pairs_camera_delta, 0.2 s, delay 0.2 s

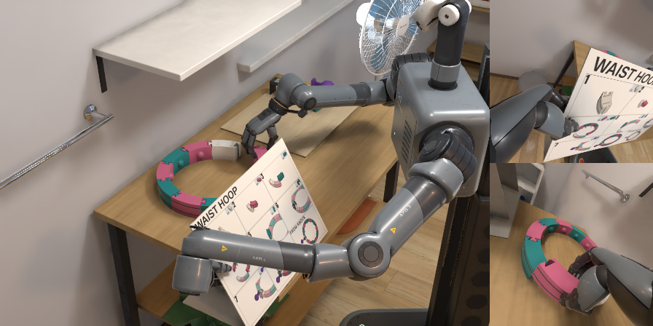R 48 -37 2039, -1 84 54, -93 18 -31, 33, tips 18 22 123, 26 71 125, 6 71 125, -14 66 120. L -50 243 1513, 68 9 73, 73 -18 -66, 0, tips 17 -39 124, 24 -52 126, 6 -53 124, -13 -54 121. Camera 1205, -2 -82 -57

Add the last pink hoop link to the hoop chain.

R: position x=+1 y=+8 z=+6 rotation rx=+0.0 ry=+0.0 rz=+0.1 grip=-14 thumb thumb_x=+3 thumb_y=+32 thumb_z=-11 index index_x=-2 index_y=-19 index_z=-5 middle middle_x=+0 middle_y=-12 middle_z=-4 ring ring_x=+0 ring_y=-4 ring_z=-1 | L: position x=+0 y=+0 z=+0 rotation rx=-0.1 ry=+0.0 rz=-0.1 thumb thumb_x=+6 thumb_y=-32 thumb_z=-16 index index_x=-2 index_y=+20 index_z=-9 middle middle_x=+0 middle_y=+8 middle_z=-4 ring ring_x=-1 ring_y=+3 ring_z=-1
